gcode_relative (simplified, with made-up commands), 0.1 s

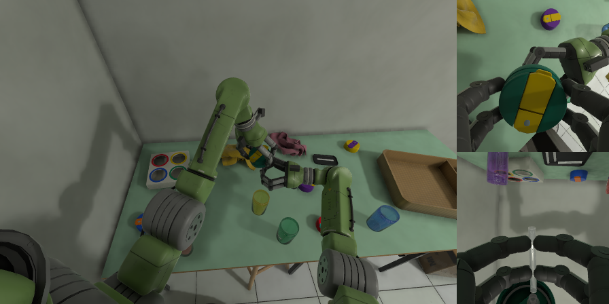R 563 -40 233, 8 98 -15, -99 7 -12, 1, tips 18 -8 130, 18 8 130, -18 8 131, -18 -9 131. L 563 -29 321, 10 -35 -93, -48 -83 26, 62, tips 18 39 146, 18 -39 146, -18 -38 146, -18 38 147. Base. Camera 112 11 807, 68 10 -73, 14 -99 0

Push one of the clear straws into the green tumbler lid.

T1 G91 G1 X0.4 Y0.6 Z-0.3 A0.0 B0.0 C0.0 S0.0
T2 G91 G1 X0.4 Y0.3 Z-0.2 A0.0 B0.0 C0.0 S46.9
M100 (base) -0.7 2.3 -0.9
